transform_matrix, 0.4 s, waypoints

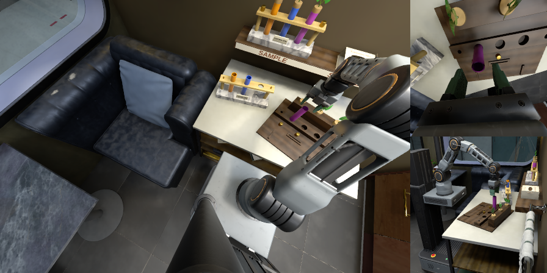R 540 -61 173, 0 0 -100, -26 -97 0, 52. Base. Camera -10 193 701, 33 17 -93, 47 -88 0
matrix: 0.966 -0.260 0.000 0.540 -0.260 -0.966 0.001 -0.061 0.000 -0.001 -1.000 0.173; gripper: 0.052
base: 0.000 0.000 0.000

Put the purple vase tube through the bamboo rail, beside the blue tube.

matrix: 0.966 -0.259 0.000 0.541 -0.259 -0.966 0.000 -0.060 0.000 0.000 -1.000 0.123
